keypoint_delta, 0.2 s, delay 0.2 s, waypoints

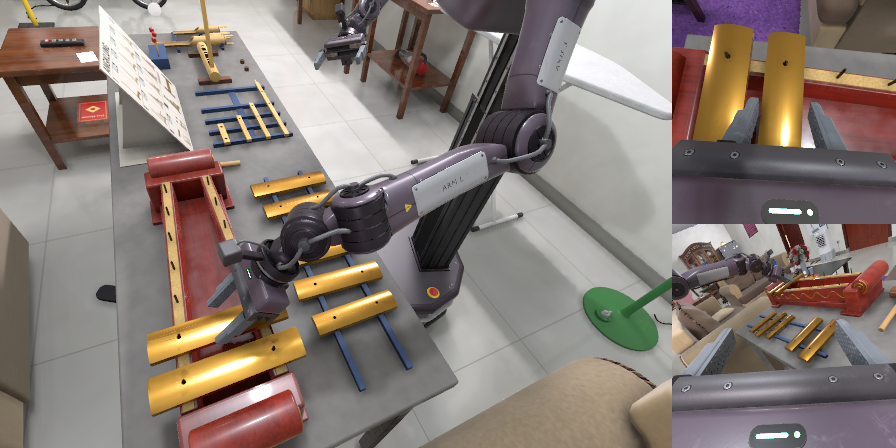R 48 394 973, -24 7 -97, -91 33 25, 110. L -124 513 256, -60 75 -27, -41 0 91, 54. Base. Camera 1345, 8 73 68, 99 -11 0

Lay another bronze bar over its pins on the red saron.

R500500500501499501501499501 L525470612501500502499500502 B499500500
